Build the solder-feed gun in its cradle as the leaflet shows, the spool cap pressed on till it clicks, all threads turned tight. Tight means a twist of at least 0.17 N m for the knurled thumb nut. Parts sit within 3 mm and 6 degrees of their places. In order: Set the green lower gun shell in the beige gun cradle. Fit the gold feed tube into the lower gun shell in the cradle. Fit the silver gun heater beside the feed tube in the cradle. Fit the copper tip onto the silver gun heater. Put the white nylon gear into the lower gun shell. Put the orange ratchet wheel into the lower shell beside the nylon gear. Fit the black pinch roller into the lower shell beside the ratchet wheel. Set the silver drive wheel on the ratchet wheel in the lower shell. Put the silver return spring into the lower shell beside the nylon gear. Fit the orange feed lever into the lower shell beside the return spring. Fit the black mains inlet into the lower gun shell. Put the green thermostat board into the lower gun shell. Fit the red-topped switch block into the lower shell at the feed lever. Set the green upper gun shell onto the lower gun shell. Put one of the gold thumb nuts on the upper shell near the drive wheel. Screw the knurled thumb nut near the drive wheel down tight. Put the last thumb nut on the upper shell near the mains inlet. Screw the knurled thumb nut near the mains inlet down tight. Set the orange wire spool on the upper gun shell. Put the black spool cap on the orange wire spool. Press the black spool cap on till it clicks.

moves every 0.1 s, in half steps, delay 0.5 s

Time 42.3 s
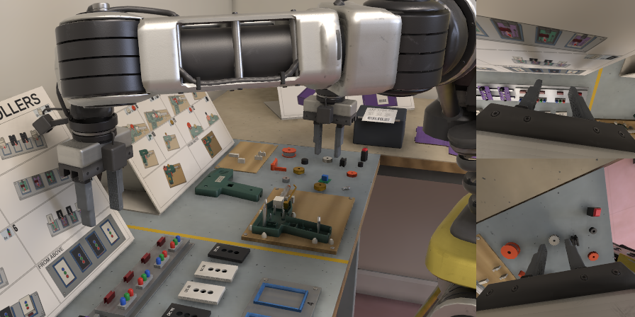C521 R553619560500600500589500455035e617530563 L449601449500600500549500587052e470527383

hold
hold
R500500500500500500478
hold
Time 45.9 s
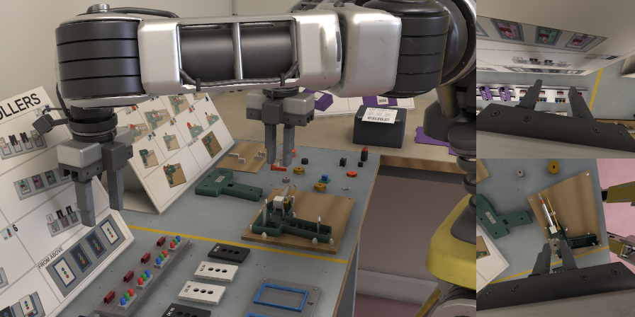C521 R518599487501600500589500455020e558524544 L449601449500600500549500587052e470527383

hold
R499500502
hold
hold
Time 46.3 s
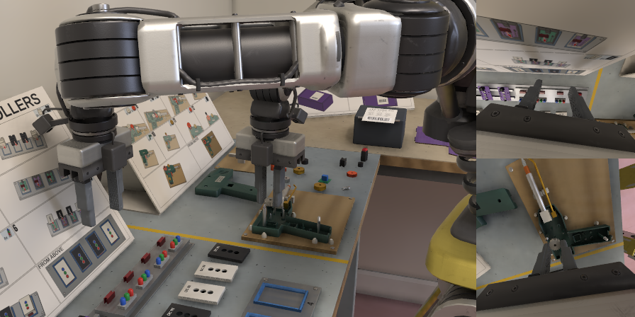C521 R515614481500600500589500455020e552534538 L449601449500600500549500587052e470527383

hold
R502502501
R502504501
R500508500
R500510500
R500508500
hold
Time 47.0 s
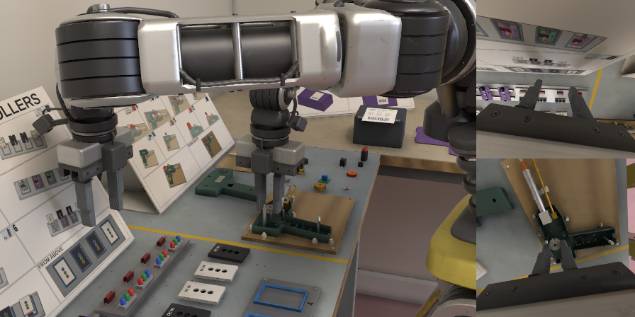C521 R515615482500600500589500455020e552535538 L449601449500600500549500587052e470527383

hold
hold
R500500500500500500510
R500500500500500500504
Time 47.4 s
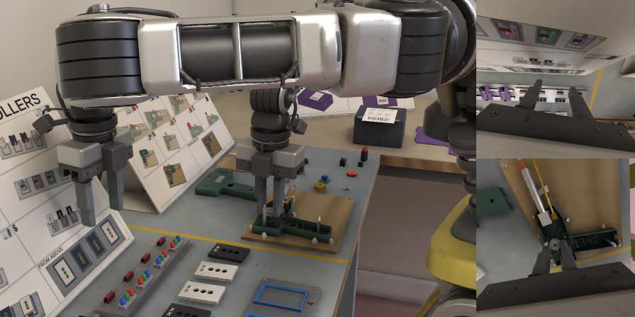C521 R515617482500600500589500455020e552536538 L449601449500600500549500587052e470527383

hold
hold
hold
hold
hold
